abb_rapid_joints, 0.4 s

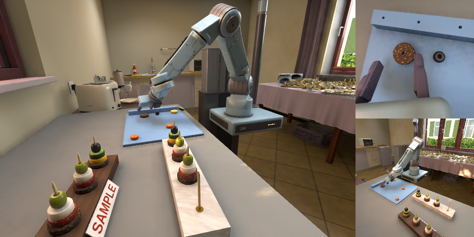R joints 45 43 -38 107 -49 44 -76, 85 -520 62, -68 -26 -68, -36 93 0, 54. Torso joints 483. Camera 903 -577 269, -92 22 -32, 24 97 -4
MoveAbsJ [44.9,43.2,-38.0,107.5,-49.2,44.0,-75.8], vmax, fine, tool0;
g_MoveTo 54.0;
Set_torso [483.1];

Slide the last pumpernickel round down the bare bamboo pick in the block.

MoveAbsJ [45.3,44.0,-38.3,108.4,-49.9,40.6,-74.2], vmax, fine, tool0;
